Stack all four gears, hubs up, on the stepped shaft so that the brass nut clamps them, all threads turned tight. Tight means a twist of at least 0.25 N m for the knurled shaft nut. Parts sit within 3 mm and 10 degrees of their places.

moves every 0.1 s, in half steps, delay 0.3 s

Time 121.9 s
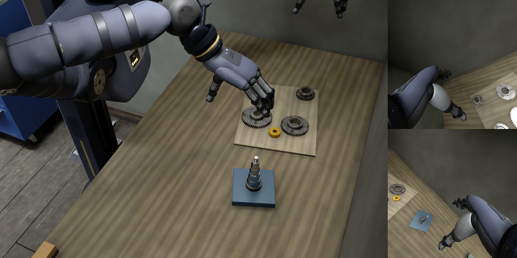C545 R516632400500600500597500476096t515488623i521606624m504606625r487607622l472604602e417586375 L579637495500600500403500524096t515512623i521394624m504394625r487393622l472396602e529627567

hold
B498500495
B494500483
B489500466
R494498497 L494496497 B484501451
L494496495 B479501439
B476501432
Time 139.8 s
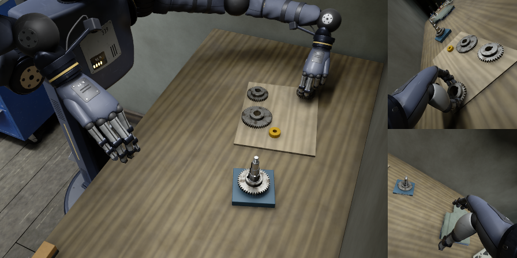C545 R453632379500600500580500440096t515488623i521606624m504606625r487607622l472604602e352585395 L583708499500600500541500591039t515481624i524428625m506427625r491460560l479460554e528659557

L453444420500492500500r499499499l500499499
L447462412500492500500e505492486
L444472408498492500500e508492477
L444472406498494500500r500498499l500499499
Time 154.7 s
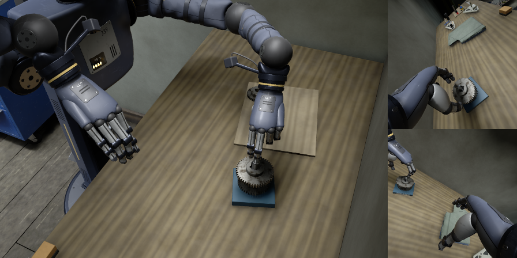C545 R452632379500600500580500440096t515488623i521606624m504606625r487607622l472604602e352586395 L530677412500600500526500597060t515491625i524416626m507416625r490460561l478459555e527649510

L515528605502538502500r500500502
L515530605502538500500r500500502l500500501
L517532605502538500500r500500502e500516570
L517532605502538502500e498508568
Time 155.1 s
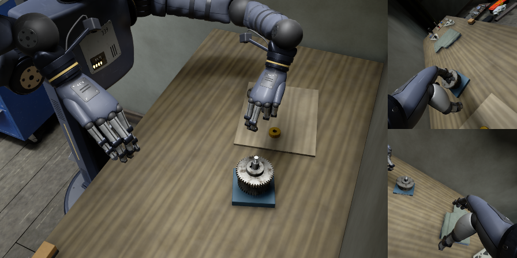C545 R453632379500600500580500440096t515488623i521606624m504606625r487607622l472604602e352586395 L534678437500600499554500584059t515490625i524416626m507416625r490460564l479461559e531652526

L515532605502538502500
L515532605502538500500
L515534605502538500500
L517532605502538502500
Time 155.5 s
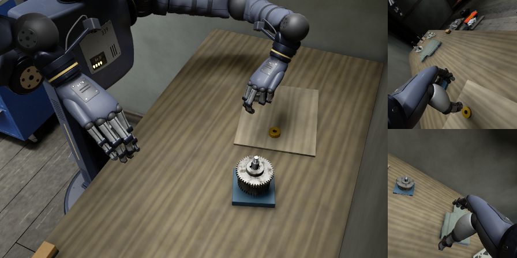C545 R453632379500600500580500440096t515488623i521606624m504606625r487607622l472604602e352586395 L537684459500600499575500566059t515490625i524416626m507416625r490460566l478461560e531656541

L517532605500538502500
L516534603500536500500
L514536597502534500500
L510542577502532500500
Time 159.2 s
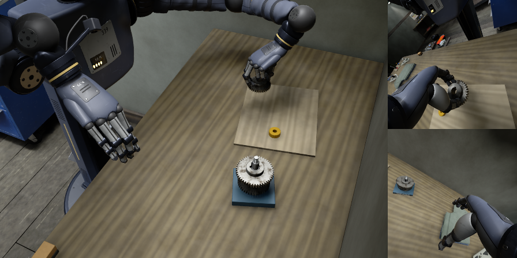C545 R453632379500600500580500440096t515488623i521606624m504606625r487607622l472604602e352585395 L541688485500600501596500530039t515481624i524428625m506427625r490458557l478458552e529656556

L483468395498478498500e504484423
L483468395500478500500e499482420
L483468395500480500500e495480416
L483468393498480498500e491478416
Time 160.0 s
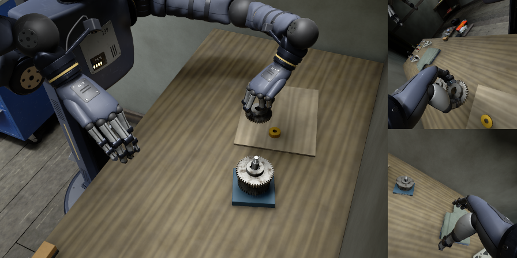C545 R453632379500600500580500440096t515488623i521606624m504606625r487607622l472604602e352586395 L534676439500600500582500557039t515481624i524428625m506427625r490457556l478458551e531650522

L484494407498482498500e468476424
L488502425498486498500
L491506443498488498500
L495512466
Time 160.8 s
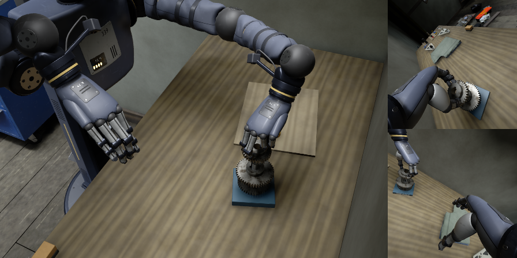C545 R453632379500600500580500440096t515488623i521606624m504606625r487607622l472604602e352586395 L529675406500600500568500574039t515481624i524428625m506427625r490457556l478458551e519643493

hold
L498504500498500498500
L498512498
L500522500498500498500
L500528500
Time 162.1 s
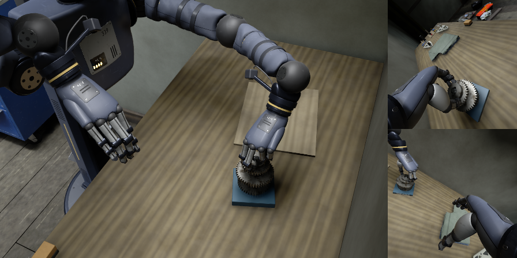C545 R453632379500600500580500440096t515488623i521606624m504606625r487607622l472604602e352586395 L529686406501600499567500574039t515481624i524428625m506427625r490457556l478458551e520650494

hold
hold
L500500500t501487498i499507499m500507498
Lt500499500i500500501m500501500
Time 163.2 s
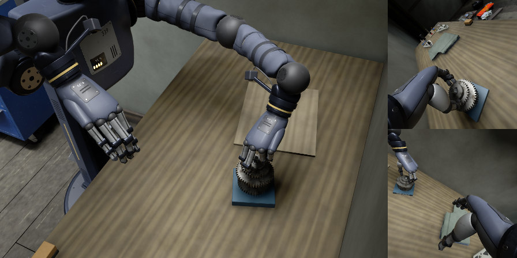C545 R453632379500600500580500440096t515488623i521606624m504606625r487607622l472604602e352586395 L529685406500600500565500576047t515485625i524424626m506423626r490457556l478458551e520650494

L537490583500462500500r500501506l501501505e541510607
L539516585500462502500r500500504e533516610
L537530581500464502500r500499503l501500503e523520606
L532540578500464500500r500500502l500500502
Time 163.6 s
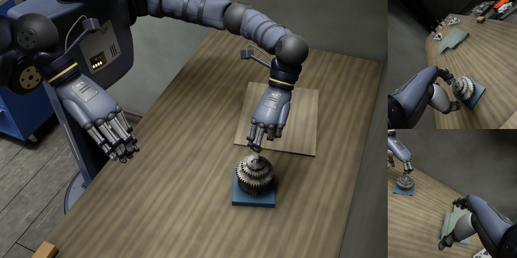C545 R453632379500600500580500440096t515488623i521606624m504606625r487607622l472604602e352585395 L533676416500600500547500588049t515486624i524422626m506421626r490460560l478461555e526647506

L530550576500462500500r500500502l500500502
L532554574500462500500
L532556572500464500500
L530556570500464500500r500501501
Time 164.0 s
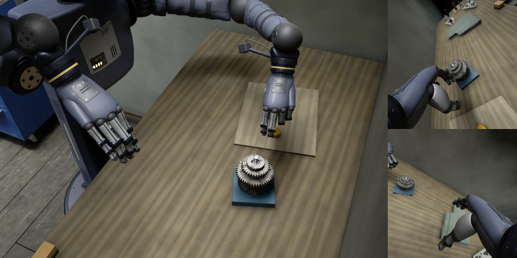C545 R453632379500600500580500440096t515488623i521606624m504606625r487607622l472604602e352586395 L541682434500600500521500598049t515485624i524422626m506421626r490459565l478461558e532651529

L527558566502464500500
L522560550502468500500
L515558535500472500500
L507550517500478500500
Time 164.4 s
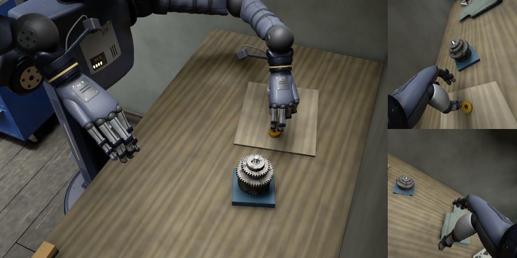C545 R453632379500600500580500440096t515488623i521606624m504606625r487607622l472604602e352586395 L548694449500600500494500600049t515485624i524422626m506421626r490460566l478461559e531656548

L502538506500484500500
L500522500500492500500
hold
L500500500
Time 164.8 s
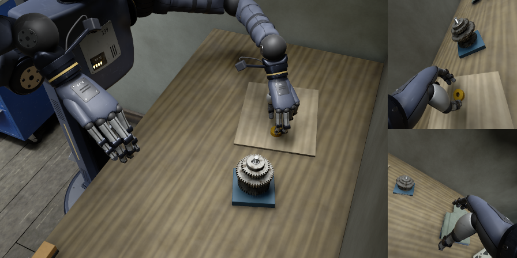C545 R453632379500600500580500440096t515488623i521606624m504606625r487607622l472604602e352586395 L550706455500600500475500597049t515485624i524422626m506421626r490460566l478461559e528660557

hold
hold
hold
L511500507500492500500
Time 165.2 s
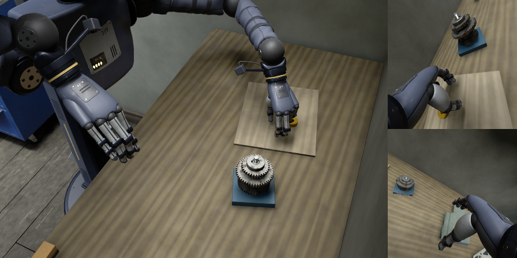C545 R453632379500600500580500440096t515488623i521606624m504606625r487607622l472604602e352586395 L550708455500600500473500596049t515485624i524422626m506421626r490460566l478461559e528661557

L523500514500484500500
L534500523500478500500e499488514
L543500531500474500500
L549498534500468500500
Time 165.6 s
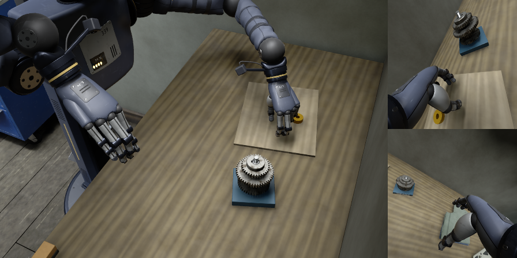C545 R453632379500600500580500440096t515488623i521606624m504606625r487607622l472604602e352586395 L552708456500600500469500595049t515485624i524422626m506421626r490460566l478461559e528661557

L547500534500468500500
L543500531500470500500
L538500527500474500500
L530500522500480500500
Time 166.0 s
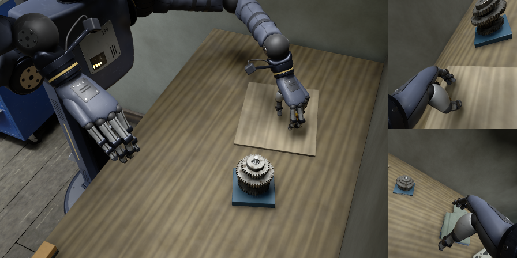C545 R453632379500600500580500440096t515488623i521606624m504606625r487607622l472604602e352586395 L561708463500600500450500587049t515485624i524422626m506421626r490460566l478461559e527659561

L521500516500486500500
L513500509502492498500
hold
L500498498500500500500
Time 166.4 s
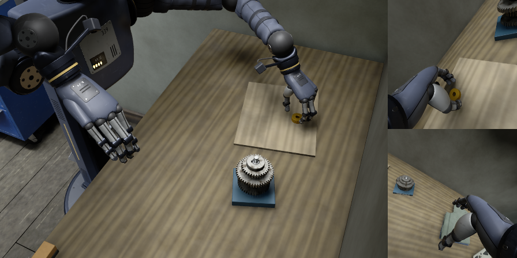C545 R453632379500600500580500440096t515488623i521606624m504606625r487607622l472604602e352586395 L568708468500600500436500577049t515485624i524422626m506421626r490460566l478461559e527659563

hold
hold
L502516504t500496500i500505500m500505500
L507532507t500495500i500506500m500506500
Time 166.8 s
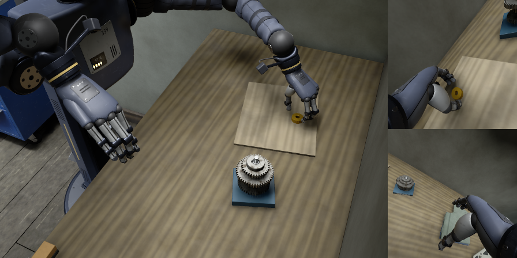C545 R453632379500600500580500440096t515488623i521606624m504606625r487607622l472604602e352586395 L570708468500600500434500575049t515485624i524422626m506421626r490460566l478461559e527659563

L507532507t500495500i500506500m500506500
L502520504t500496500i500506500m500506500
Lt500496500i500506500m500506500
Lt500496500i500506500m500506500
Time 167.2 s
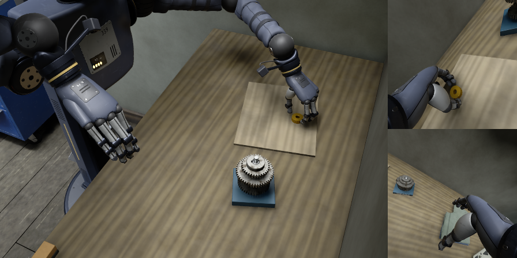C545 R453632379500600500580500440096t515488623i521606624m504606625r487607622l472604602e352586395 L570712469500600500434500576040t515481624i524427626m506426626r490460566l478461559e526660563

L500500500t500495500i500507500m500506500
Lt500495499i499503499m500503499
Lt501485496i499507497m500506497r500500498l501500498
Lt502475493i498510496m499510495r500500497
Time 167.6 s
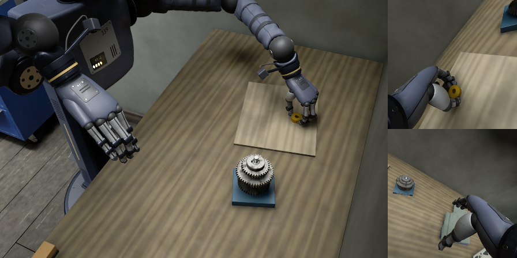C545 R453632379500600500580500440096t515488623i521606624m504606625r487607622l472604602e352586395 L570713470500600500434500576031t515479625i524433626m506433626r490460566l478461559e526661563

Lt503473492i498512496m499511495r500500497l501500497
Li498513496m500512495r500500497
Lr500500497l500500498
L500496500t502474492r500500497l500500498
L500484500r500500497l500499498
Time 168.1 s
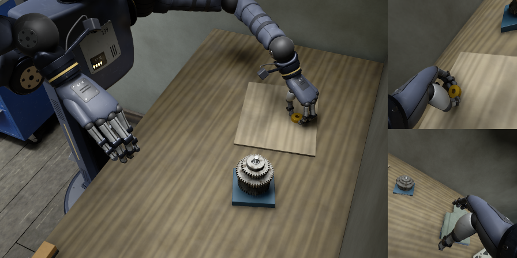C545 R453632379500600500580500440096t515488623i521606624m504606625r487607622l472604602e352586395 L571713470500600500434500576027t515476624i524434625m506434625r490460564l479461557e526661563

L498466498500496500500
L496442496500490500500r500499497l500499498
L493426491500484500500
L482418473500478500500e514472473
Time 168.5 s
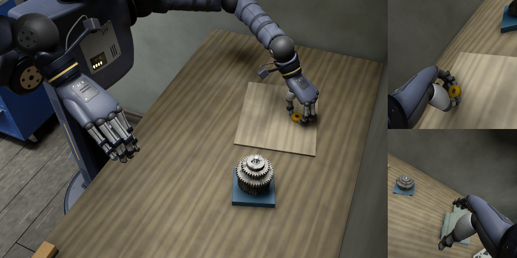C545 R453632379500600500580500440096t515488623i521606624m504606625r487607622l472604602e352586395 L571712470500600500435500576027t515476624i525434625m507434625r490460560l479460554e526661563

L470420452500474500500r500499499l500499498
L458434433500474500500
L449450422502474500500
L445460418502474500500r499499499
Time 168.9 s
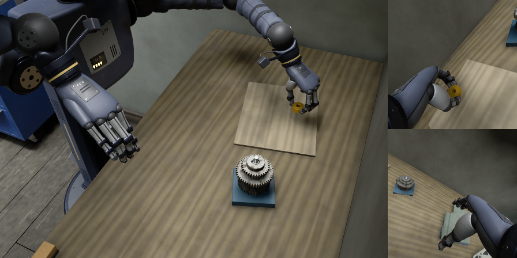C545 R453632379500600500580500440096t515488623i521606624m504606625r487607622l472604602e352585395 L569701468500600500428500570027t515476624i525434625m507434625r490460558l478459552e528656561

L445462418500474500500
L447462418500474500500e504478397
L445462416500476500500
L445464416500476500500
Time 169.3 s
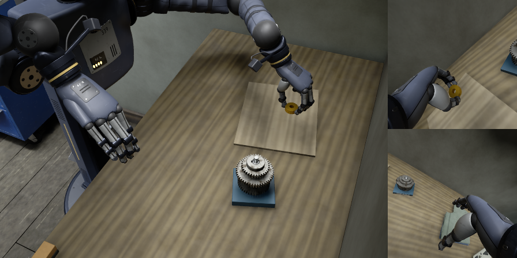C545 R453632379500600500580500440096t515488623i521606624m504606625r487607622l472604602e352585395 L559687452500600500415500552027t515476624i525434625m507434625r490459557l478458551e531654544

L445466416500474500500
L445472416500474500500
L443480414500476500500e461474393
L445490420500476500500e458460403
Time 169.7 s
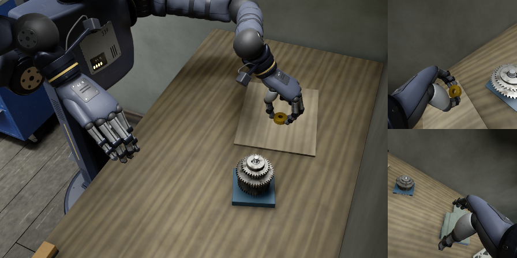C545 R453632379500600500580500440096t515488623i521606624m504606625r487607622l472604602e352586395 L547679434500600500407500536027t515476624i525434625m507434625r490458556l478458551e531650522

L452496430500478500500e455468413
L463504443500484498500e460482433
L472510456500488500500
L484514475500492500500
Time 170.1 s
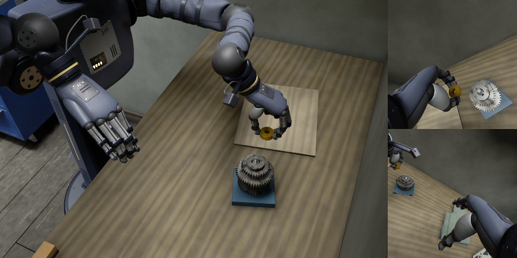C545 R453632379500600500580500440096t515488623i521606624m504606625r487607622l472604602e352585395 L537675418500600500402500520027t515476624i525434625m507434625r490458556l478458551e523644499

L493514489
L498512498
hold
hold
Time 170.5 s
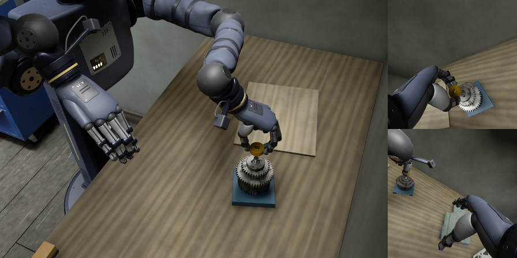C545 R453632379500600500580500440096t515488623i521606624m504606625r487607622l472604602e352586395 L529676406500600500400500508027t515476624i525434625m507434625r490458556l478458551e516642487

hold
L502506502
L504514502
L504516502
L502514500
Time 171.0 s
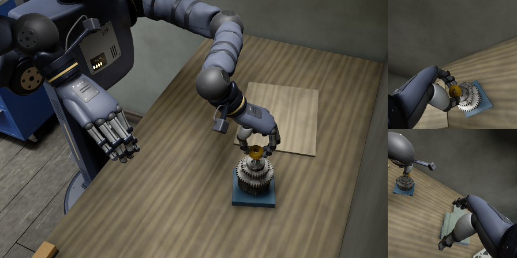C545 R453632379500600500580500440096t515488623i521606624m504606625r487607622l472604602e352586395 L529678406500600500400500508027t515476624i525434625m507434625r490458556l478458551e515643487

L500512500
L498512500
L498514500
L500518500500506500500
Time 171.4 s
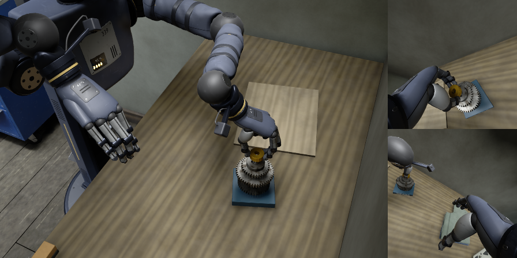C545 R453632379500600500580500440096t515488623i521606624m504606625r487607622l472604602e352586395 L530681406500600500400500508027t515476624i525434625m507434625r490458556l478458551e516644487

L500518500500534502500
L500516500502568502500
L502510500502592500500e542510569
L500500502500602500500e540506573
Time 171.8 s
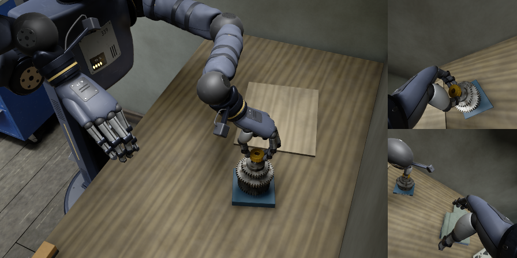C545 R452632379500600500580500440096t515488623i521606624m504606625r487607622l472604602e352586395 L530681406501600499400501509027t515476624i525434625m507433625r490458556l478458551e516645488

L500502504498602500500
L502500502498592500500
L502500502500556500500
L502500502500522500500
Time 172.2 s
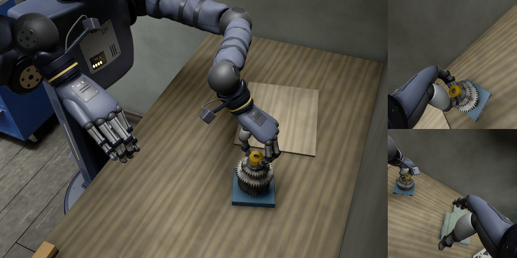C545 R453632379500600500580500440096t515488623i521606624m504606625r487607622l472604602e352585395 L529683406500600501423500563027t516476624i525434625m507434625r490458556l478458551e523647500

hold
hold
Lt500481495i498511497m499509497r500499500
Lt500493499i499504499m500503499
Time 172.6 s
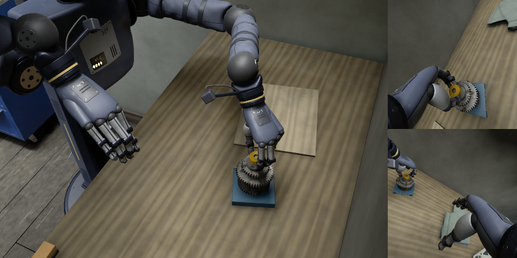C545 R453632379500600500580500440096t515488623i521606624m504606625r487607622l472604602e352586395 L529683406500600500456500590027t516476624i525434625m507434625r490458556l478458551e526649507

Lt500501500i500499500m500499500r500501500
Lt500502500i500498500m500498500r500501500
Lt500503500i500497500m500497500
Lt500504500i500496500m500496500
Lt499507500i499490500m500491500r500500503l500502504
Lt499505500i499492500r500501503l500501503
Lt499503500r500501507l501502506
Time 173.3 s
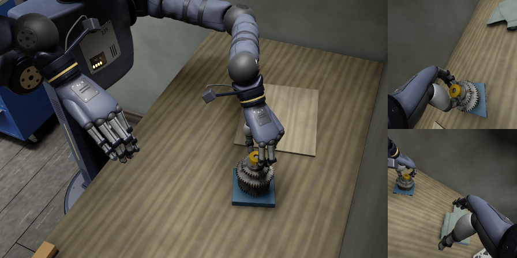C545 R453632379500600500580500440096t515488623i521606624m504606625r487607622l472604602e352585395 L529683406500600500457500590033t517479624i525431625m506431625r490459556l478458551e526649507

Ll501500503
Lt499500500r500500504l500500503
Lr500500502l500500502
L500500498r500500502
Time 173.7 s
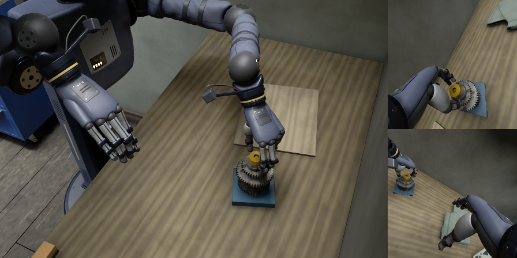C545 R453632379500600500580500440096t515488623i521606624m504606625r487607622l472604602e352585395 L530683406500600500457500590047t516484624i524422625m506422625r490460560l478460555e526649507

L502500496
L502498494l501500501
L501496492
L503496490
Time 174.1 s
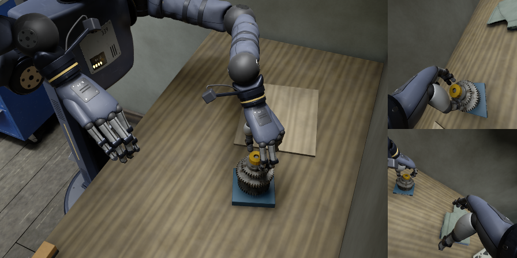C545 R453632379500600500580500440096t515488623i521606624m504606625r487607622l472604602e352585395 L530683406500600500457500590048t515485624i524421625m506422625r490460565l478460558e526649507

L503498492
L505498494
L520498494500494500500
L534500493500490500500t500497500
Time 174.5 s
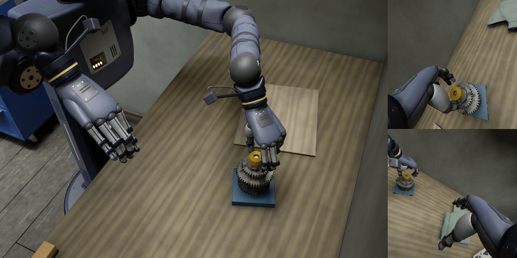C545 R453632379500600500580500440096t515488623i521606624m504606625r487607622l472604602e352585395 L530683404500600500457500590049t515486624i524421625m506422625r490460566l479460559e526649505

L537500487500488500500t499494500
L532500477498488500500t499491500
L517500466498488500500t501489499
L501500462500488500500t503489499
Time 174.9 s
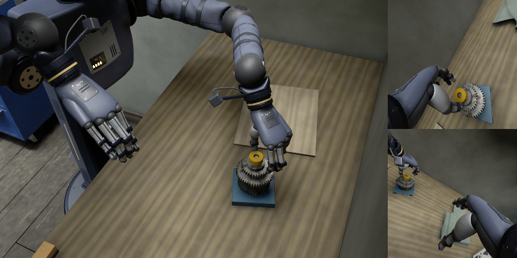C545 R452632379500600500580500440096t515488623i521606624m504606625r487607622l472604602e352585395 L535683403500600501452499588055t515492625i524421625m506422625r490460566l479460559e525648504

L485500467500488498500t505491499e483486467
L474500478500488498500t506496500
L467500495500488500500t506500501
L469500509500488500500t503504501
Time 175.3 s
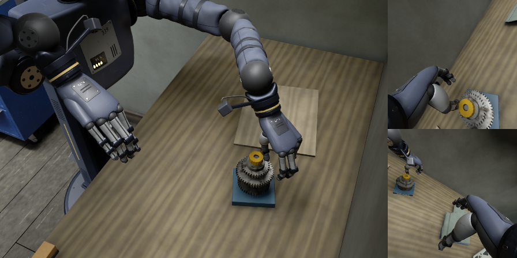C545 R453632379500600500580500440096t515488623i521606624m504606625r487607622l472604602e352585395 L538683397499600500445500584044t511481623i524421625m506422625r490460566l479460559e522647498

L474502522500488500500t501507501
L483502534500488500500t499509501
L497502540500486500500t497510501
L513502541502488500500t495511501
